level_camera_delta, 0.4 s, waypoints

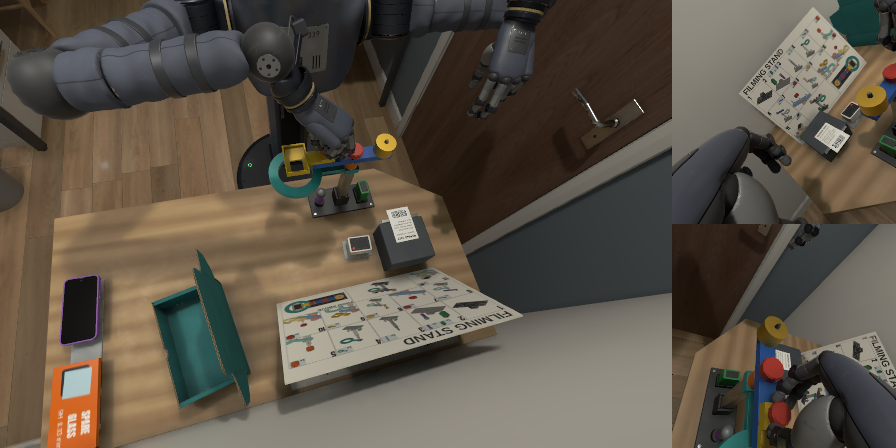R 47 518 367, -2 100 -1, 98 1 -21, 19, tips 14 30 124, 24 63 125, 6 64 125, -10 41 58, -21 40 53. L 339 451 465, 0 100 0, 10 0 99, 56, tips 15 -11 124, 24 -82 126, 6 -82 125, -10 -40 66, -21 -39 60. Base. Camera 784, 11 92 36, 99 -12 0

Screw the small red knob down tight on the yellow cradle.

R501500500499596500486t503509498i498495499m500495498r500502498l500502498 L500500500500501500501t500501500i500500500m500500500r500500498l499499499 B500500500
